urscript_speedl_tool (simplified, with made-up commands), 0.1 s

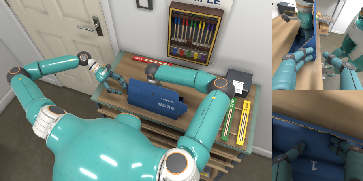R 7 977 580, 0 100 -4, 100 -1 -6, 68, tips 0 -42 146, 12 44 147, -12 41 147. L -157 880 596, 72 52 -46, -43 -18 -88, 26, tips 0 23 145, 12 -20 146, -12 -21 146. Base. Camera 1855, -8 83 55, 100 9 0

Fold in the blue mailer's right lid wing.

right: speedl(in_tool([0.000, 0.000, 0.000, 0.00, 0.00, 0.00]), a=5)
right: rq_move(120)
right: set_thumb([0.000, 0.000, 0.000])
right: set_index([0.000, 0.000, 0.000])
right: set_middle([0.000, 0.000, 0.000])
left: speedl(in_tool([0.068, -0.020, 0.102, 0.00, 0.00, 0.00]), a=5)
left: rq_move(201)
left: set_thumb([0.000, 0.000, 0.000])
left: set_index([0.000, 0.000, 0.000])
left: set_middle([0.000, 0.000, 0.000])
set_base([0.000, 0.000, 0.00])
